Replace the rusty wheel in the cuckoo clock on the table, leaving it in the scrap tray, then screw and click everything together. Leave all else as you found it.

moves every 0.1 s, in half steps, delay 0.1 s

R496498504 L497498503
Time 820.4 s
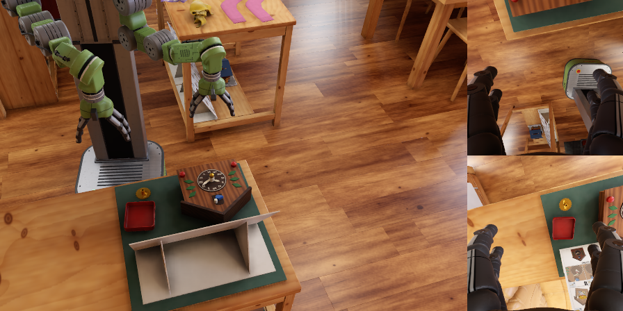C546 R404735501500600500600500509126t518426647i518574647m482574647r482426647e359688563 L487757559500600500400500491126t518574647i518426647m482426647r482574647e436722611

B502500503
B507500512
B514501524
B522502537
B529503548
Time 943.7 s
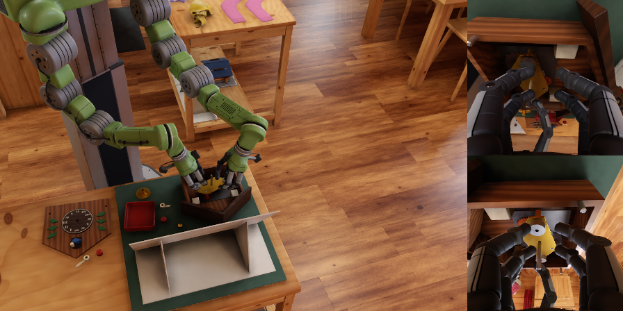C546 R477794508538592510472501596033t519473648i518521647m482522647r482478647e388760535 L499792504463592490529501404029t519522647i518477647m482478647r482522647e473733570

R524504484t500508498
R517504461t500509498
R503502462
R489500479t500499500
R483500489t500497501i500495499
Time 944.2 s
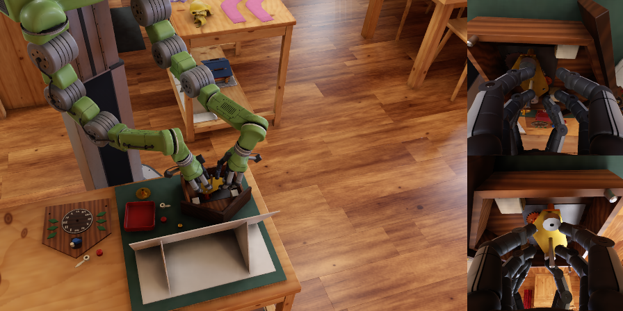C546 R480794503538592511471500596032t519481646i518528648m482522647r482478647e392758532 L499792504463592490529501404028t519522647i518478647m482478647r482522647e473733570

R481502491i500492498
R483502492i500491498 Li500499502
R481502496i500491498
R484500520i500493499
R487500543i500499500
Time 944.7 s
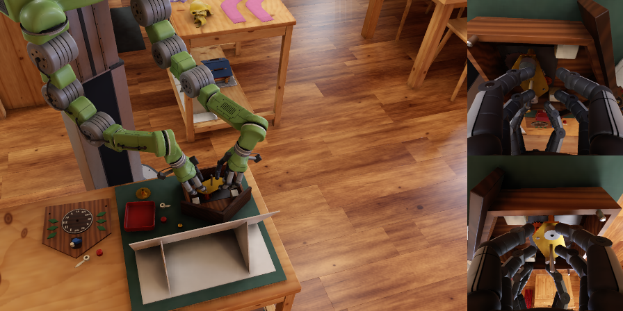C546 R475794501538592511471500596026t519478647i518520646m482522647r482478647e389759533 L499792504463592490529501404028t519522647i518478646m482478647r482522647e473733570

R500500538i500502501
R515502519
R523502508
R524502506i500501500
R524504509i500501500
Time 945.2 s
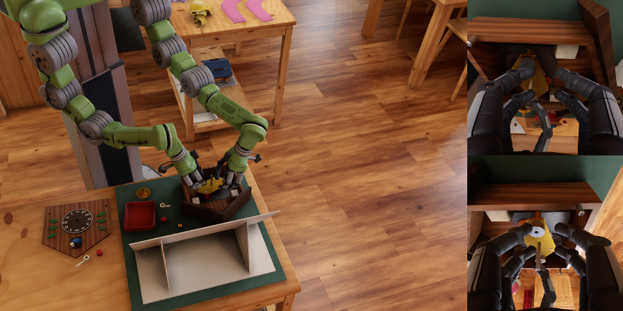C546 R476794508538592510472501596032t519474648i518521647m482522647r482478647e389760535 L499792504463592490529501404029t519522647i518477646m482478647r482522647e473733570

R522504509t499506499
R510500495
R498500482t499509498
R495500482t500508498
R498500490
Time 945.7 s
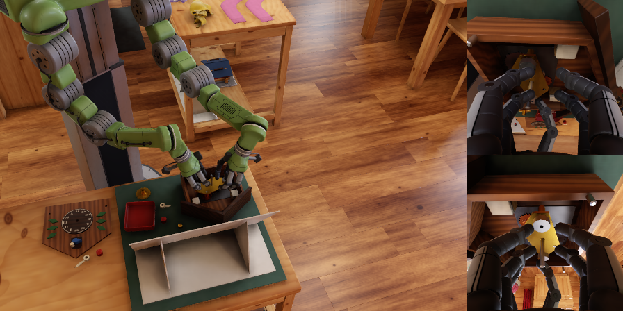C546 R478794506538592511471500596026t518480646i518522647m482522647r482478647e391759534 L499792504463592490529501404028t519522647i518478646m482478647r482522647e473733570

Rt500499500
Rt500497501
hold
hold
R504500498
R506502500
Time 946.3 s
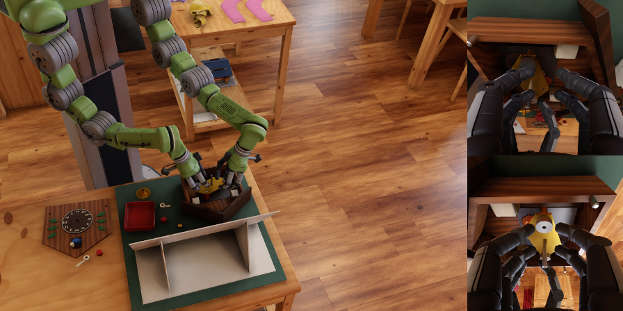C546 R478793505538592511471500596027t518479647i518522647m482522647r482478647e391759534 L499792504463592490529501404028t519522647i518478646m482478647r482522647e473733570

hold
R503502500
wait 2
R514504488
R522506480
R512506481
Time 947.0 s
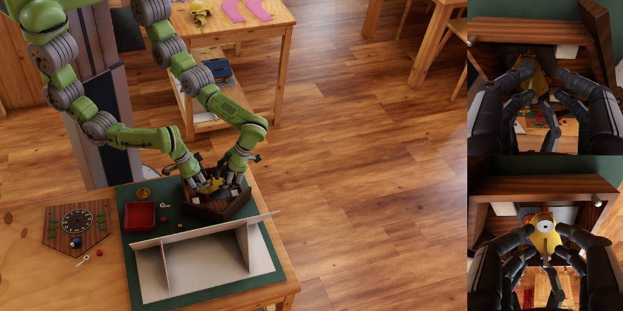C546 R480794504538592511471500596029t518479647i518523647m482522647r482478647e393758532 L499792504463592490529501404028t519522647i518478646m482478647r482522647e473733570

R495504487
R484504491i500493499
R478504491i500491498
R478502491i500489497
R481500493i500487497 Li500499503
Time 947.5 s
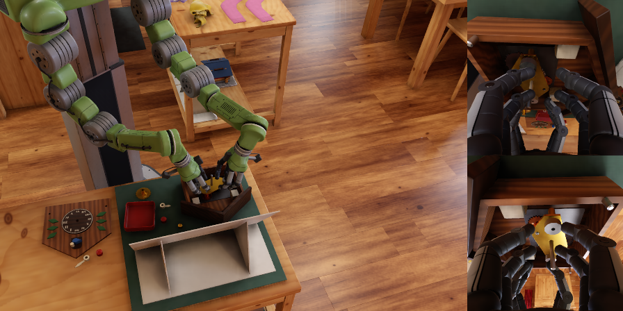C546 R478794502538592511472500596034t518479647i518528648m482522647r482478647e391759532 L499792504463592490529501404028t519522647i518478646m482478647r482522647e473733570

R484500517i500489497
R487502543i500491498
R498502540i500499500
R513500521i500504502
R523500508i500506502
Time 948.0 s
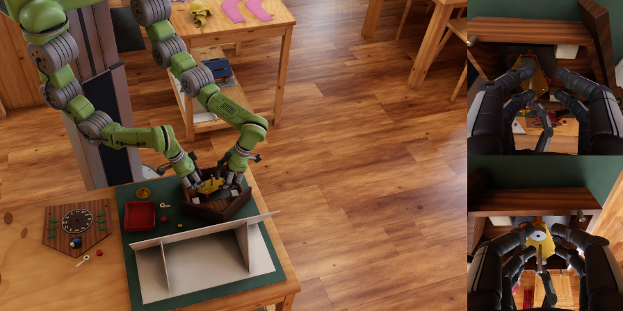C546 R474794507538592510472501596023t518478647i518517645m482522647r482478647e387760536 L499792504463592490529501404028t519522647i518478647m482478647r482522647e473733570

R526502508
R529502510
R530504509
R526508484t499505499
R520508461t500506499
